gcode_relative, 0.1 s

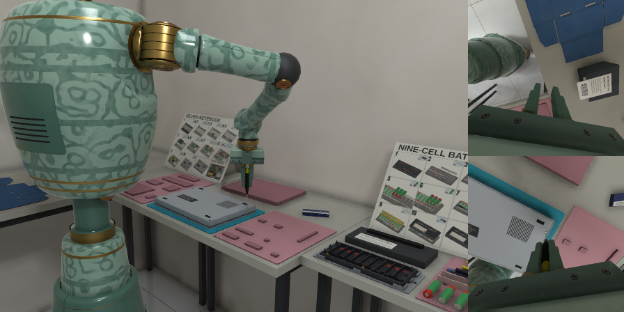R 389 -316 117, 1 0 -100, 34 -94 0, 12. L 265 387 199, 1 0 -100, 76 64 1, 22. Base. Camera -789 -831 506, 88 42 -22, 43 -90 1

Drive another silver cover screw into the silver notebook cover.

T1 G91 G1 X-0.3 Y-0.3 Z-0.3 A-0.1 B0.1 C1.6 S0.4
